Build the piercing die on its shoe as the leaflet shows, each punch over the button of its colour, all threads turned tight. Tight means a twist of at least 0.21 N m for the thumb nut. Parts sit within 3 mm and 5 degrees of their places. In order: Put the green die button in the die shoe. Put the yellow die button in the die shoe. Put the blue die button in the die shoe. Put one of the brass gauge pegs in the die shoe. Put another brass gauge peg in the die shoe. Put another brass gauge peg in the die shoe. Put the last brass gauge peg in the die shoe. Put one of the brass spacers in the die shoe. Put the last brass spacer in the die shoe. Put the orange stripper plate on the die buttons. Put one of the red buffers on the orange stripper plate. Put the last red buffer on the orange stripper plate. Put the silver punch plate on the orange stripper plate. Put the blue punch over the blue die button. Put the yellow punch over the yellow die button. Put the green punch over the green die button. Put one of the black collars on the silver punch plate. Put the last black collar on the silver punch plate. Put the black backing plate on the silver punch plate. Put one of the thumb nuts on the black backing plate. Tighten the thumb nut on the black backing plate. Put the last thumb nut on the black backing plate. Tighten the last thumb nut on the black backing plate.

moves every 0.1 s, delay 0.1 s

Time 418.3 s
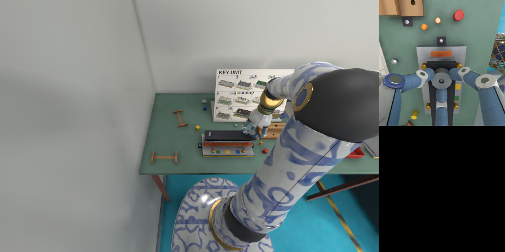C552 R575638350500600500449500414026t500479646i518511646m482510646e550533285

R500499500500528500500
R501499500500544500500
R501499499500555500500
R500499499500560499500
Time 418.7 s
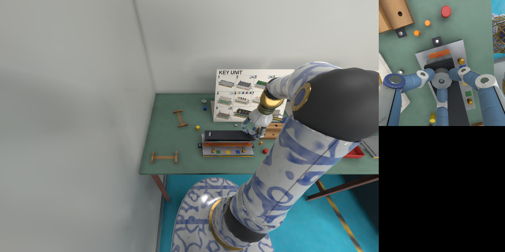C552 R575638350500600500421500439025t500479646i518510646m482511646e550533285

R500499499500561499500
R500499499500561500500
R501499499500562500500
R500499499500561500500
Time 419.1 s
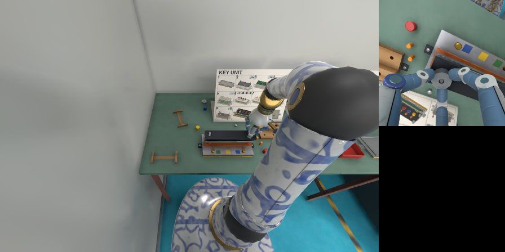C552 R575638350500600500402500521025t500479646i517510646m482511646e548533286

R500499499500561500500
R500499499500562500500
R500499499500562499500
R500499499500561499500
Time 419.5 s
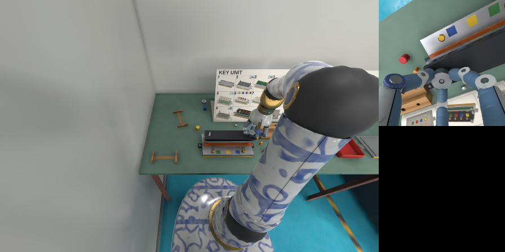C552 R575638350500600501454500589025t500479646i517510646m482511646e547533286

R500499499500562500500
R500499499500562500500m514490492
R499499499500562500500
R499499499500561500500
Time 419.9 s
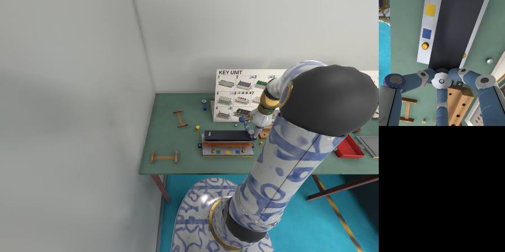C552 R575639350500600500539500592025t500479646i517510646m483511646e545533287

R499499499500561500500
R499499499500561500500
R499499499500562499500
R499499499500561499500
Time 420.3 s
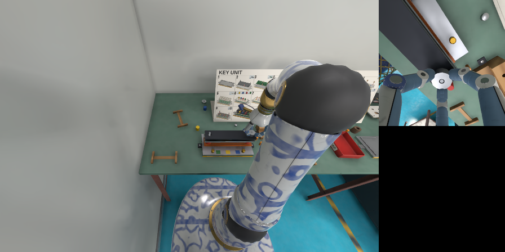C552 R575639350500600500596500529025t500479646i517510646m482511646e544534288

R499499500500561500500
R499499500500562500500
R499499500500562499500
R499499500500562499500
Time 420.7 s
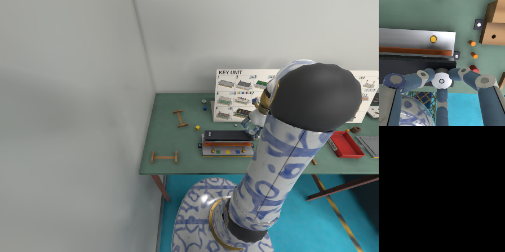C552 R575639350500600500583500445025t500479646i517510646m482511646e542534289

R500499500500560499500
R500499500500555500500
R500499500500547500500t500509497i489492495m511492495
R500499500500533500500t500503499i496497498m504497498
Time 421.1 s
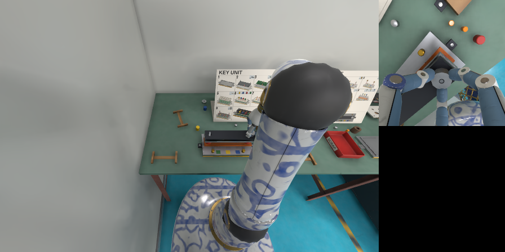C552 R575639350500600500513500401025t500479646i518510646m482511646e540534290

R500499500500518499500t500499500i501500500m500501500
R500499500500499499500i501501500m499501500
R500499500500482500500t500498500i501501500m498501500
R500500500500463501500i501501500
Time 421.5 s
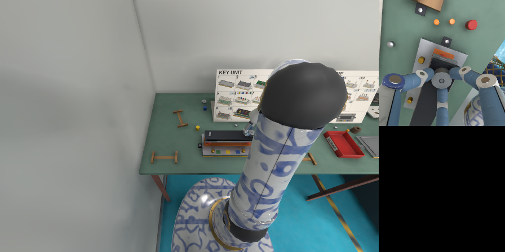C552 R575638350500600500485500401029t500477646i519511647m481512646e539534290

R500500500500448501500t500497500i503501500m497501500
R500500500500441500500t500498499i502501499
R500500500500440500500t500499500i503501500m498501500
R500500500500441500500t500499500i502501500m498501500
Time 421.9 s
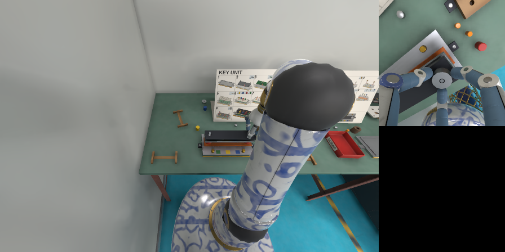C552 R575638350500600500549500413034t500475646i522512646m479513646e541534289

R500500500500441501500
R500500500500440501500t500498500
R500499500500440501500m499500500
R500499500500441500500
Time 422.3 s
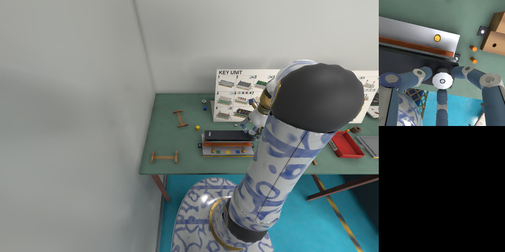C552 R575639350500600500598500480038t500473646i523513646m477514646e543534288

R500500500500440500500
R500500500500441501500
R500500500499440501500
R500500500500441500500
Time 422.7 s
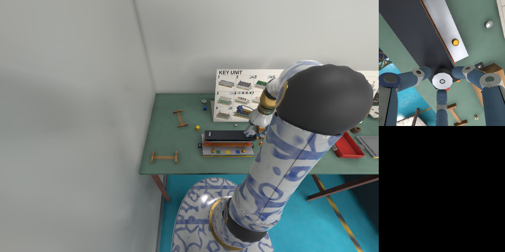C552 R575638350500600500579500561039t500472646i523513646m476514646e545533287

R500500500500440500500
R500499500500440500500
R501500500499440501500
R500500500499440501500
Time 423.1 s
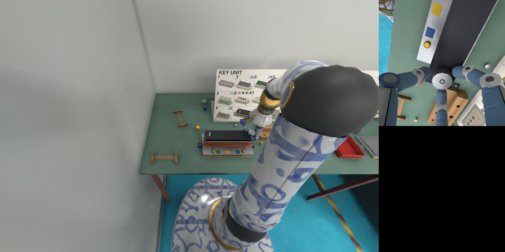C552 R575638350500600500506500600039t500472646i523513646m476514646e546533287

R500500500500441500500
R500500500500441500500
R500500499500441501500
R500500500500440501500
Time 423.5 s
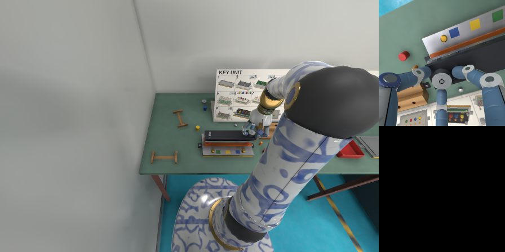C552 R575638350500600500429500570039t500472646i523513646m476514646e548533286

R500499500500441500500
R500499500500441500500
R500500500500440500500
R500500500500440500500
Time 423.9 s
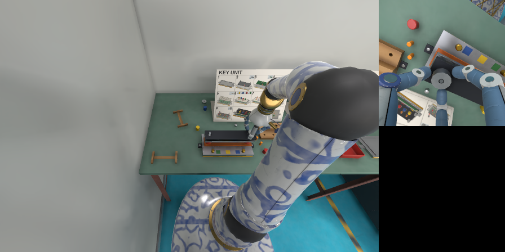C552 R575638350500600500400500492039t500472646i523513646m476514646e549533286

R500500500500442500500t500501500i498499500m502499500
R500500500500452501500t500507500i496498500m504498500
R500500500500465501500t500509500i496498500
R500500500500481500500t500504500i496498500m504498500
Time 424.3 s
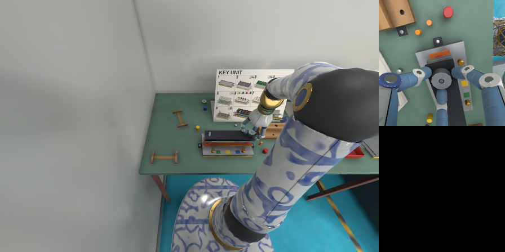C552 R575638350500600500436500423035t500475646i522512646m478513646e550533285

Rt500498500i496498500m504498500
R499500499500499500500i496498500m504498500
Rt500504499i497498499m502499499
Rt500510497i491495495m508495495
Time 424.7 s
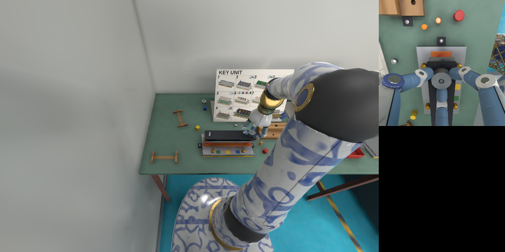C552 R575638350500600500450500413029t500476646i519510647m481511647e550533285

R500500500500502500500t500514495i485492492m514492492
R500500500500514500500t500514494i484492491m516491491
R500499500500528500500m515492492
R500499500500544500500
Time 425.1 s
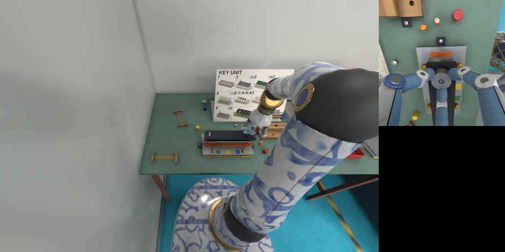C552 R575639350500600500443500418025t500479646i518509646m483510646e550533285

R500499500500555499500t500512495
R500499500500560499500m515491492
R500499500500561500500
R500499500500561500500
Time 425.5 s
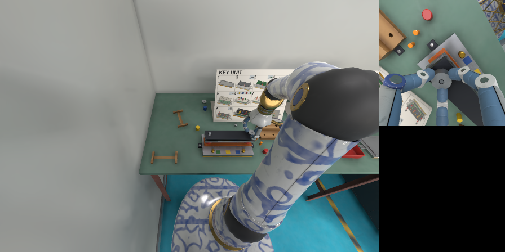C552 R575639350500600500403500476025t500479646i518509646m483511646e549533285

R500499500500561500500
R500499500500562500500
R500499499500562500500i483493492
R500499499500561499500
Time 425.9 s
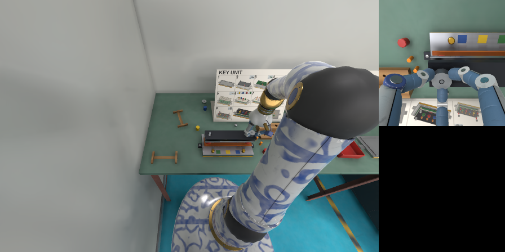C552 R575639350500600500420500560025t500479646i518509646m483511646e548533286

R500499500500561499500
R500499500500561500500
R500499500500562500500
R500499499500562500500
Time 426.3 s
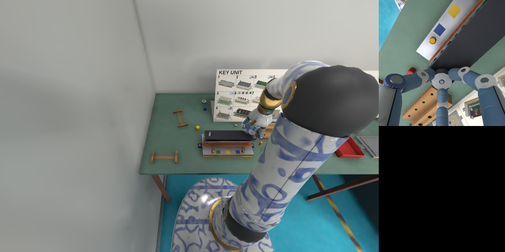C552 R575639350500600500494500600025t500479646i518510646m483511646e546533287

R500499499500562499500
R500499499500561499500
R500499499500561499500i483494492
R500499499500561500500
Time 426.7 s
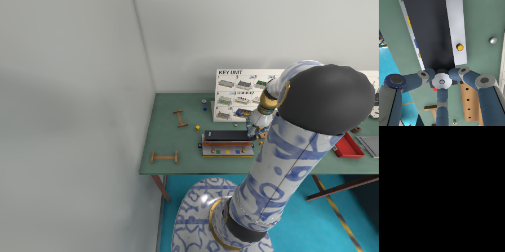C552 R575639350500600500574500568025t500480646i518510646m483511646e545533288

R500499499500562500500
R500499499500561499500
R500499499500561499500
R500499499500561499500
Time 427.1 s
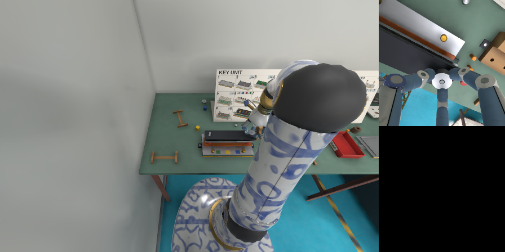C552 R575639350500600500599500487025t500480646i518510646m483511646e543534288

R500499499500561500500
R500499499500561500500
R499499499500561499500
R499499499500556499500e491501503
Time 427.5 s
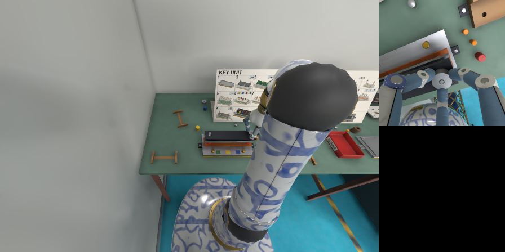C552 R575639350499600500553500415025t500479646i518510646m483511646e541534289

R499499499500549500500t500509496i486496494m511493495
R499499499500534500500t500503499i495499499m504498499
R499499499500518500500t500499500i501500500m499500500
R499499499500498500500t500499500i501501500m499501500
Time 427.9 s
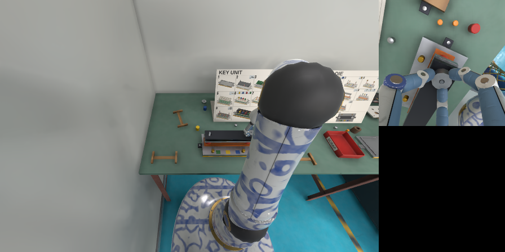C552 R575639350500600500487500401026t500479646i518511646m482511646e539534290

R500500499500482500500t500499499i501501499m498501499
R500500500500463500500t500499500i501502500m498501500
R499500500500449500500t500497500i503502500m497502500
R500500500500442500500
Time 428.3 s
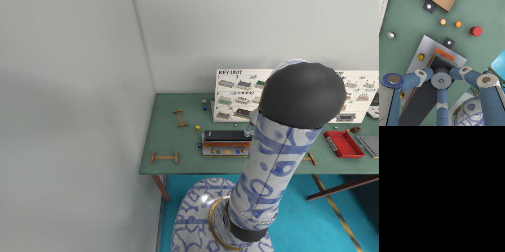C552 R575639350500600500509500400031t500476646i520511646m480512646e539534290

R501500500500440500500i503502500m498501500
R501500500499440501500t500499500m498500500
R500499500499441501500
R500500500500440501500
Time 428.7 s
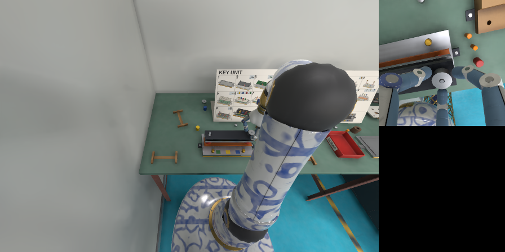C552 R575639350500600500581500441037t500473646i523513647m478514646e541534289

R500500500500440501500
R500500500500440500500
R500499500500441500500t500499500
R500499500500440501500
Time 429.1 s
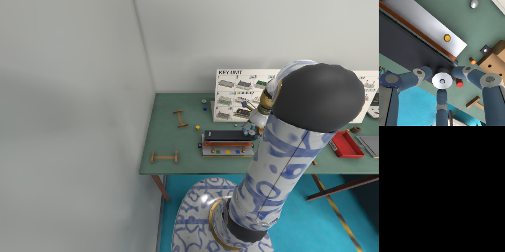C552 R575639350500600500598500522038t500473647i524514647m477513646e543534288

R500500500500440501500
R500500500500440501500
R500500500500440500500
R500500500500441500500
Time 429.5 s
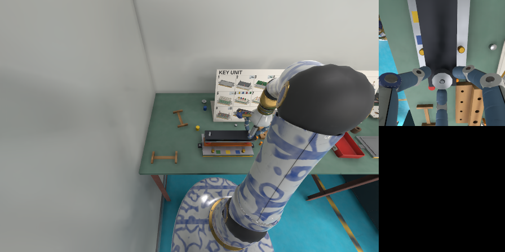C552 R575639350500600500546500589039t500472647i524514647m477513646e545533287

R500500500500441500500
R500499500499441501500
R500500500499440501500
R500500500500440500500
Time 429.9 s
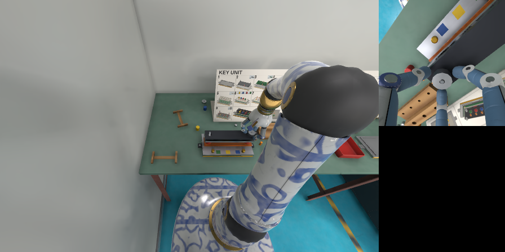C552 R575639350500600500464500593039t500472647i524514647m477513646e546533287

R500500500500441500500
R500499500500441500500
R500500500500440501500
R500500499500440501500
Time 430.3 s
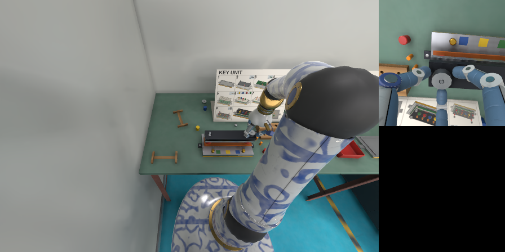C552 R575639350500600500406500534039t500472647i524514647m477513646e548533286

R500500499500441500500
R500500500500440500500
R500500500500443500500t500503500i498499500m501499500
R500500500500452500500t500505500i496497500m503498500
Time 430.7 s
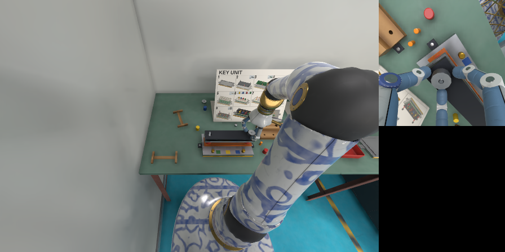C552 R575639350500600500413500451039t500472647i524514647m477513646e549533285

R500500500500465500500t500505500
R500499500500481500500t500505500i496497500m503498500
Rt500505500i496498500m503498501
Rt500499500i496498500m503498501
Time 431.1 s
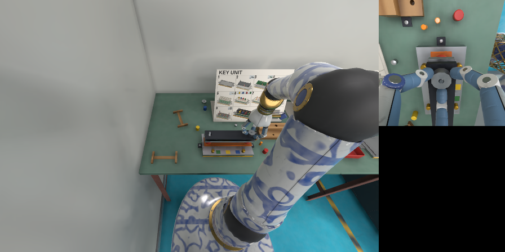C552 R575639350500600500450500414030t500477647i520511647m480511646e550533285

R500500500t500503499i497499499m502499499
R500500500500502500500t500509497i492495496m508496496
R500500500500514500500t500514494i486492492m514492492
R500500500500528500500t500514493i484491491m515491491
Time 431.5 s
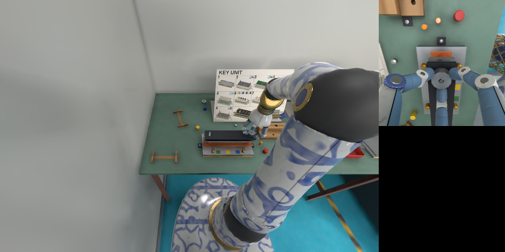C552 R575639350500600500449500414027t500478647i518510647m481511646e550533285

R500500500500544500500t500513494
R500499500500555500500m514491492
R500499500500561500500
R500499499500562500500
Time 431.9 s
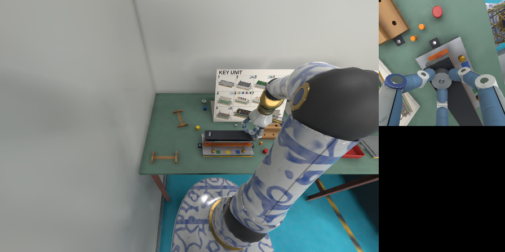C552 R575639350500600500411500455025t500479646i517510646m482511646e549533286

R500499499500561499500
R500499500500561499500
R500499500500561500500
R500499499500561500500
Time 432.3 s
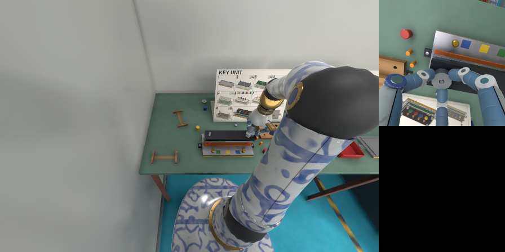C552 R575639350500600500408500540025t500480646i517510646m482511646e548533286

R500499499500561500500
R500499499500561499500i486490492m514489492
R500499499500562499500
R500499499500562500500
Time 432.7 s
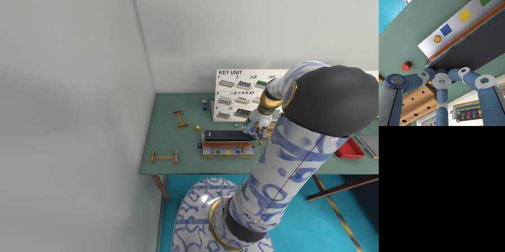C552 R575639350500600500472500596025t500480646i517511646m482511646e546533287

R500499499500561500500
R500499499500561500500
R500499499500562499500
R500499499500561499500
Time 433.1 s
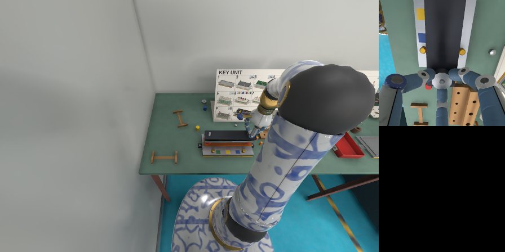C552 R575639350500600500556500583025t500480646i517510646m482511646e545534288

R499499499500561499500
R499499499500561500500
R499499499500562500500
R500499499500562499500
